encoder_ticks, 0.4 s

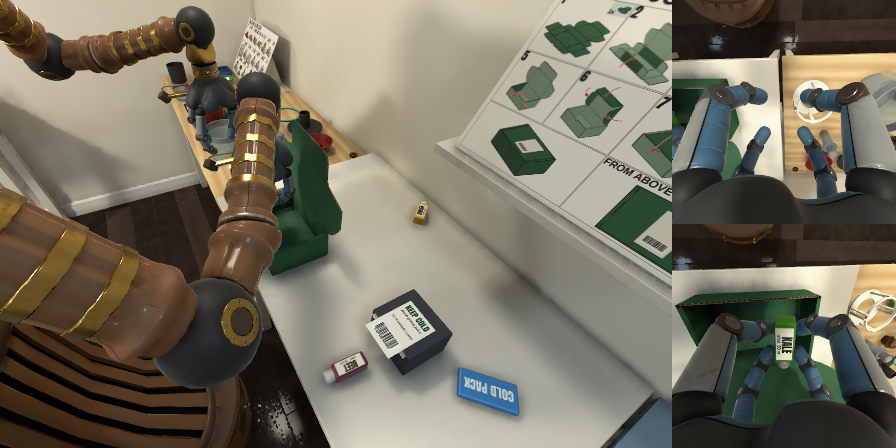R joints 32 37 -87 108 44 -94 22, 515 85 138, -1 23 -97, 70 69 16, 39, tips 0 -29 178, 31 1 178, 1 30 178, -29 -1 178. L joints 86 46 -103 127 47 -106 -6, 475 324 176, 0 0 -100, -71 70 0, 70, tips 0 45 179, 45 0 179, 0 -45 179, -44 0 179. Torso joints 512. Base. Camera 367 -547 651, 36 62 -70, 88 -47 3
2407,2464,1060,3274,2548,983,2300,39,0,-29,178,31,1,178,1,30,178,-29,-1,178,3032,2573,872,3490,2581,838,1985,70,0,45,179,45,0,179,0,-45,179,-44,0,179,512,0,0,2048

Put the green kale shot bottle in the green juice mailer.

2363,2430,1079,3135,2508,1087,2229,24,1,-15,171,14,-11,170,-11,12,168,-13,9,170,3033,2573,871,3492,2580,838,1986,70,0,45,179,45,1,178,0,-44,178,-45,1,178,511,0,0,2048
